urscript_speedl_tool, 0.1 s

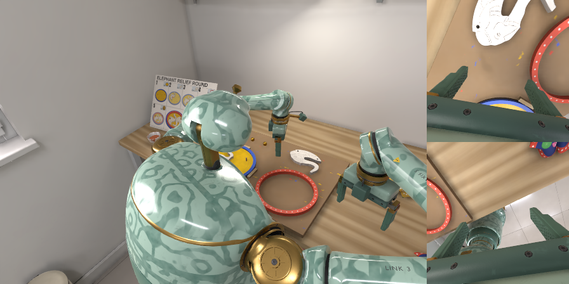R 312 601 463, 0 100 0, 57 0 -82, 110. L 189 701 905, 0 100 -1, -31 -1 -95, 103. Base. Camera 1597, -8 58 81, 99 13 0

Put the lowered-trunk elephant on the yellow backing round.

speedl(in_tool([0.000, 0.000, 0.000, 0.00, 0.00, 0.00]), a=5) # right
rq_move(0) # right
speedl(in_tool([0.208, -0.043, -0.009, -0.01, 0.04, -0.03]), a=5) # left
rq_move(2) # left
set_base([0.000, 0.000, 0.00])
